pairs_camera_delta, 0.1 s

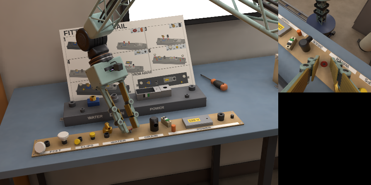R -38 115 1206, 39 92 2, -76 34 -56, 37. Base. Camera 677, -6 -89 -45

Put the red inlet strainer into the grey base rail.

position x=+2 y=+3 z=+0 rotation rx=+0.1 ry=-0.1 rz=+0.1 | base forward=+0 left=+0 turn_left=+0.0
